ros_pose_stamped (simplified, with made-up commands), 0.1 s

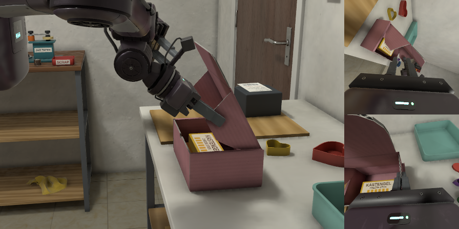R 528 -130 153, 80 0 -61, -1 -100 -1, 2. L 474 131 228, 52 -72 -46, 36 -30 88, 24. Base. Camera 322 -965 429, 13 95 -30, 99 -14 -1
right_pose: {position: {x: 0.5284, y: -0.1296, z: 0.1535}, orientation: {x: -0.896, y: 0.006, z: -0.444, w: 0.001}}
right_gripper: {position: 0.0021}
left_pose: {position: {x: 0.4738, y: 0.1311, z: 0.2281}, orientation: {x: 0.796, y: 0.310, z: 0.129, w: 0.503}}
left_gripper: {position: 0.0242}
base: {forward: 0.0000, left: 0.0000, turn_left: 0.000}

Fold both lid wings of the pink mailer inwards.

right_pose: {position: {x: 0.5287, y: -0.1292, z: 0.1534}, orientation: {x: -0.895, y: 0.006, z: -0.446, w: 0.003}}
right_gripper: {position: 0.0002}
left_pose: {position: {x: 0.4847, y: 0.1314, z: 0.2409}, orientation: {x: 0.747, y: 0.361, z: -0.007, w: 0.559}}
base: {forward: -0.0001, left: 0.0000, turn_left: 0.000}
